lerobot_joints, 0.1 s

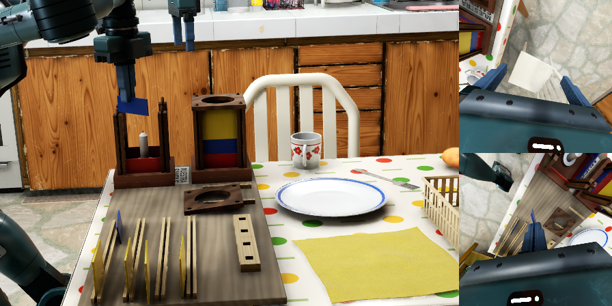R joints 104 30 -90 113 -77 93 -53, 377 -74 242, 2 -2 -100, 69 73 0, 1. L joints 112 60 -100 86 -80 100 -138, 486 371 279, 1 0 -100, -26 97 0, 110. Torso joints 343. Base. Camera 515 -1469 532, 4 96 -29, 100 -5 -3
{"right_j1.pos": 104.0, "right_j2.pos": 30.0, "right_j3.pos": -89.8, "right_j4.pos": 113.4, "right_j5.pos": -77.3, "right_j6.pos": 92.6, "right_j7.pos": -53.1, "right_grip.pos": 1, "left_j1.pos": 112.0, "left_j2.pos": 59.5, "left_j3.pos": -99.5, "left_j4.pos": 86.3, "left_j5.pos": -79.8, "left_j6.pos": 99.7, "left_j7.pos": -138.1, "left_grip.pos": 100, "t1.pos": 343.3, "forward.pos": 0.0, "left.pos": 0.0, "turn_left.pos": 0.0}

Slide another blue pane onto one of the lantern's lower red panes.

{"right_j1.pos": 103.0, "right_j2.pos": 21.5, "right_j3.pos": -89.5, "right_j4.pos": 108.7, "right_j5.pos": -78.6, "right_j6.pos": 91.8, "right_j7.pos": -66.9, "right_grip.pos": 0, "left_j1.pos": 111.5, "left_j2.pos": 59.8, "left_j3.pos": -99.7, "left_j4.pos": 86.7, "left_j5.pos": -80.0, "left_j6.pos": 99.1, "left_j7.pos": -138.0, "left_grip.pos": 100, "t1.pos": 348.2, "forward.pos": 0.1, "left.pos": 0.0, "turn_left.pos": 0.0}
